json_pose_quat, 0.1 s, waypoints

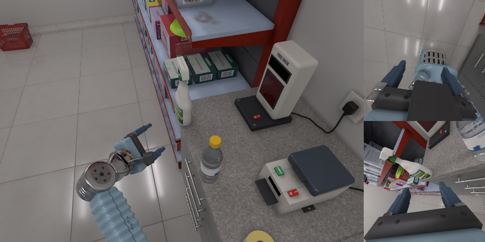R 354 -402 1015, 65 -66 -39, -70 -30 -65, 73. L 424 203 948, 0 0 -100, 0 -100 0, 94. Camera -39 -393 1552, 62 -16 -76, -26 -96 -1
{"right": {"position": [0.354, -0.402, 1.015], "rotation": [0.001, 0.587, -0.592, 0.552], "gripper": 0.073}, "left": {"position": [0.424, 0.203, 0.948], "rotation": [0.000, 1.000, 0.000, -0.001], "gripper": 0.094}}

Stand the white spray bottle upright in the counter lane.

{"right": {"position": [0.393, -0.446, 1.037], "rotation": [0.069, 0.648, -0.426, 0.628], "gripper": 0.068}, "left": {"position": [0.425, 0.203, 0.948], "rotation": [0.000, 1.000, 0.000, 0.000]}}
